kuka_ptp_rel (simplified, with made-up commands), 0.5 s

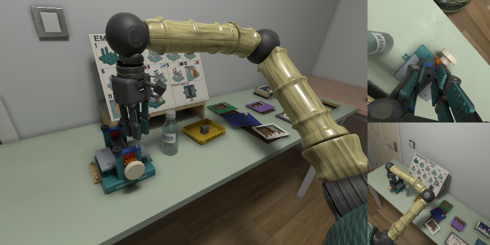R joints 137 44 67 106 -56 -93 -113, 643 -176 185, 0 0 -100, 19 98 0, 21. Torso joints 397. Base. Camera 395 201 458, 25 -83 -49, -95 -31 5

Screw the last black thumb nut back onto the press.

PTP_REL {A1 -5.94, A2 1.06, A3 5.66, A4 0.95, A5 -3.78, A6 -1.81, A7 -39.01}
GRIP(12.6)
